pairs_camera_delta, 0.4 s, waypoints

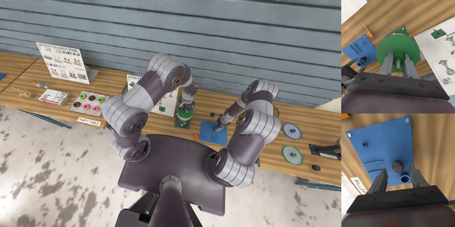R 375 99 905, 0 45 89, 23 -87 44, 60. L 100 -27 778, 1 45 89, -61 -70 36, 29. Base. Camera 1686, 0 -45 -90

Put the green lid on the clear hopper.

R: position x=+2 y=+21 z=+37 | L: position x=-1 y=+0 z=+0 rotation rx=-0.1 ry=-0.1 rz=+0.0 grip=-9 | base forward=+0 left=+0 turn_left=+0.0
